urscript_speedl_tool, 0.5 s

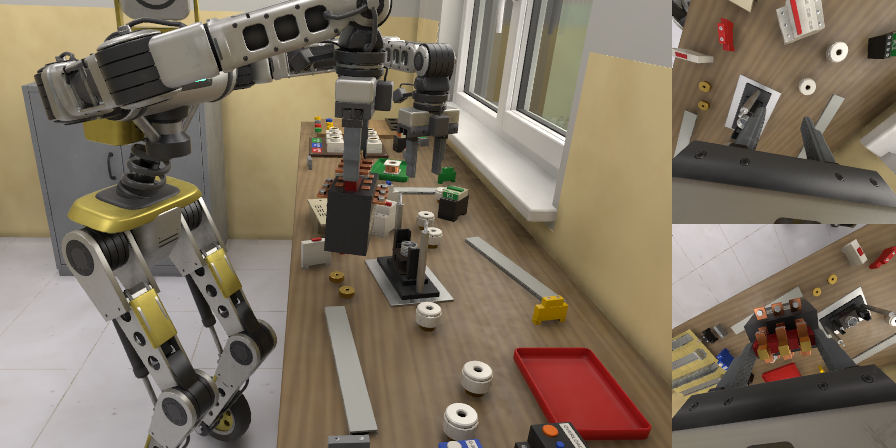R 34 214 730, 0 100 0, 16 0 99, 80. L 185 312 1030, 0 100 0, 90 0 43, 50. Base. Camera 502, 1 39 92, 100 -3 0

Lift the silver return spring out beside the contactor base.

speedl(in_tool([0.000, 0.000, 0.000, 0.00, 0.00, 0.00]), a=5) # right
rq_move(94) # right
speedl(in_tool([0.000, 0.000, 0.000, 0.00, 0.00, 0.00]), a=5) # left
rq_move(140) # left
set_base([0.000, 0.000, -0.053])
